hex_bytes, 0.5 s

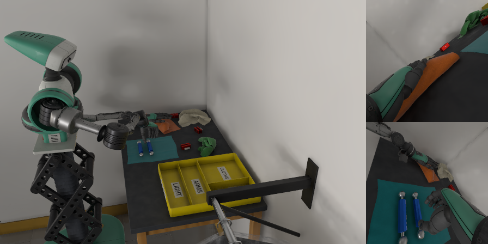R -222 988 1683, -1 100 0, 41 0 91, 45, tips 15 17 124, 21 77 125, 4 77 125, -12 77 121, -27 80 109. L -178 1084 1980, 52 85 11, -83 53 -17, 30, tips 55 -104 74, 27 -144 97, 4 -154 102, -17 -145 97, -40 -123 85. Base. Camera 1069, -1 47 88, 100 3 0

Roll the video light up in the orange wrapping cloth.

80080080080080080088480080080080080080080080080080080080080080080080177B70F7F98077EFB057E57F17ED800800800800800800800800800800800800800800800
